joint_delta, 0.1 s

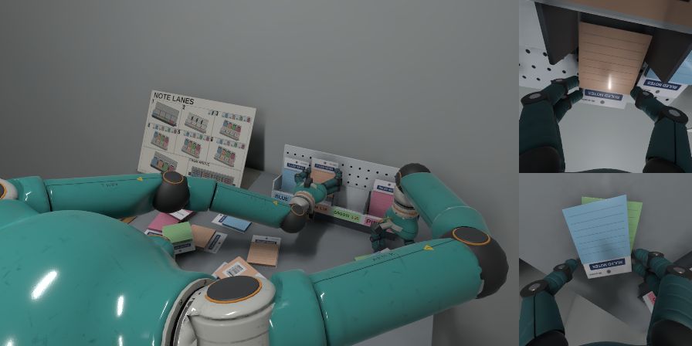R joints 82 71 -76 74 95 -78 -26, 549 -394 35, 1 1 -100, 67 74 1, 82, tips 0 -50 146, 12 49 147, -12 49 147. L joints 94 -5 -92 40 -7 -65 29, 698 -159 132, 100 -3 -2, 3 99 -12, 69, tips 0 44 145, 12 -43 147, -12 -41 147. Torso joints 465. Base. Camera -161 -363 690, 76 36 -54, 43 -90 -1

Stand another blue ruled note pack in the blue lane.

R500495483495504516497501t500500500m500500500 L478468488434480531524485t500488499i500512499m500507500 B500500500
